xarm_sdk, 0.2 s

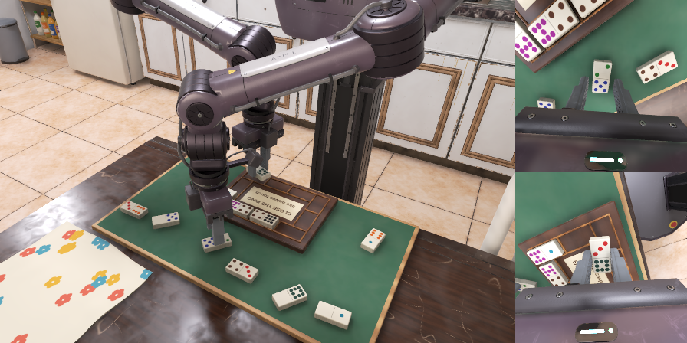R 312 -62 830, 0 0 -100, -95 30 0, 27. L 515 -37 812, -1 0 -100, 61 79 0, 37. Base. Camera 947 323 1354, -69 -42 -58, -52 85 0
right.set_servo_cartesian([312.3, -61.9, 830.3, -179.8, 0.0, -107.6])
right.set_gripper_position(208)
left.set_servo_cartesian([515.2, -37.1, 811.8, -179.9, -0.4, 142.2])
left.set_gripper_position(285)
base.move(0.0, 0.0, 0.0)

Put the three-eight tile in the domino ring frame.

right.set_servo_cartesian([301.9, -27.8, 827.7, -179.8, 0.0, -95.4])
right.set_gripper_position(0)
left.set_servo_cartesian([514.7, -36.0, 811.8, -180.0, -0.3, 141.9])
base.move(0.1, 0.1, 0.0)
